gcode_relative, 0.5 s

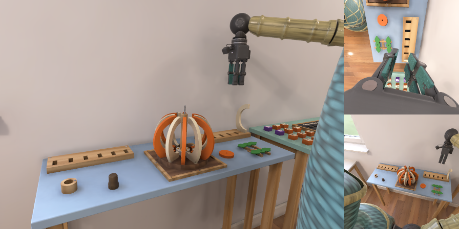R 690 -455 281, -2 0 -100, 91 -41 -2, 28. Camera 106 321 348, 78 -58 -24, -59 -81 3

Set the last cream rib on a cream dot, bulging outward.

G91 G1 X31.3 Y-90.4 Z-50.5 A-0.2 B-0.6 C-57.9 S27.6
